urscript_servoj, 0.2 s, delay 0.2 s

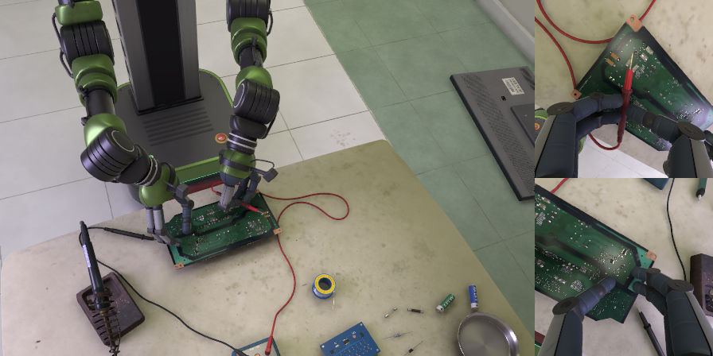R joints 3 34 71 39 -98 45, 753 -167 41, 58 13 -81, 53 -81 25, 22, tips 0 -21 146, 12 19 146, -12 19 147. L joints -18 33 72 23 -59 138, 727 -25 39, 26 -4 -97, 58 -79 19, 3, tips 0 11 128, 12 -9 130, -12 -10 130. Torso joints 500. Camera 1222 -239 971, -48 27 -84, 38 92 8
servoj([0.0555, 0.5895, 1.2363, 0.6815, -1.7034, 0.7896]) # right
rq_move(210) # right
set_thumb([0.000, -0.021, 0.146]) # right
set_index([0.012, 0.019, 0.146]) # right
set_middle([-0.012, 0.019, 0.147]) # right
servoj([-0.3195, 0.5765, 1.2644, 0.4021, -1.0248, 2.4060]) # left
rq_move(249) # left
set_thumb([0.000, 0.011, 0.128]) # left
set_index([0.012, -0.009, 0.130]) # left
set_middle([-0.012, -0.010, 0.130]) # left
set_torso([0.500])

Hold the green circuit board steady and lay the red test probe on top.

servoj([0.0532, 0.5889, 1.2256, 0.6761, -1.6954, 0.7862]) # right
rq_move(197) # right
set_thumb([0.000, -0.027, 0.148]) # right
set_index([0.012, 0.019, 0.147]) # right
servoj([-0.3185, 0.5707, 1.2780, 0.4044, -1.0217, 2.4035]) # left
rq_move(255) # left
set_thumb([0.000, 0.008, 0.127]) # left
set_index([0.012, -0.008, 0.129]) # left
set_middle([-0.012, -0.008, 0.129]) # left
